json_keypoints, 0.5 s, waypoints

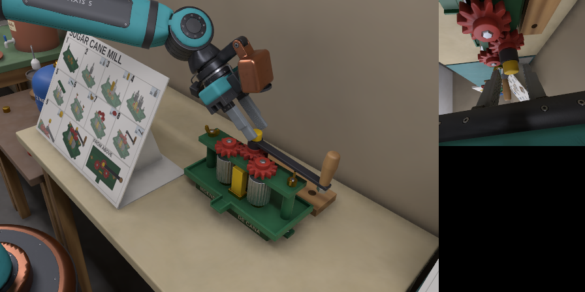R 625 -416 189, 27 -66 -70, 93 38 0, 36. Base. Camera 172 -875 591, 51 64 -57, 80 -60 4
{"arm": {"points": [592.6, -336.3, 272.9, 599.2, -426.6, 189.3, 651.0, -405.6, 189.3]}, "base": [0.0, 0.0, 0.000]}

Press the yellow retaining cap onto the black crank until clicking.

{"arm": {"points": [596.4, -345.3, 335.9, 583.0, -431.6, 242.1, 666.3, -397.8, 242.2]}}
